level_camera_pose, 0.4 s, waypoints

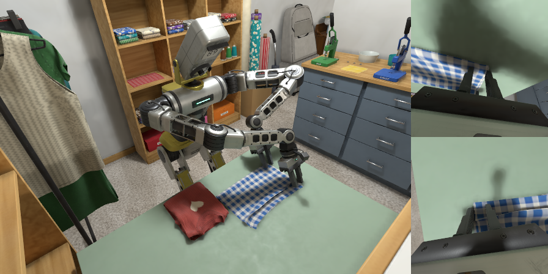R 335 726 677, 26 89 -38, -79 -3 -62, 28. L 240 726 798, 29 87 -40, 80 1 61, 27. Base. Camera 1523, -4 57 82, 100 7 0
R584682419526589462421497438028 L560681450529587460580501561027 B500500500

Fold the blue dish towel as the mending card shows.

R583682419526589463422497438012 L559682449528588461580502561013
